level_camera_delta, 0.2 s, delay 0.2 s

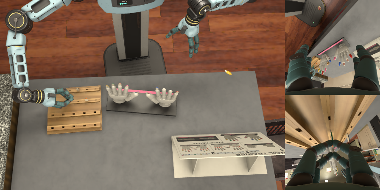R -349 1370 505, 73 66 17, -8 -17 98, 0, tips 18 -5 130, 19 7 131, -19 5 130, -19 -4 130. L 167 1170 686, -19 97 -18, 71 0 -71, 112, tips 18 66 131, 19 -66 131, -19 -66 131, -19 66 131. Base. Camera 1445, 0 93 36, 100 0 0

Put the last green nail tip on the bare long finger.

R499481500500500500500t500512494i500479488m500483490r500518489 L500500500t500499500i500500500m500500500r500500500 B500500500
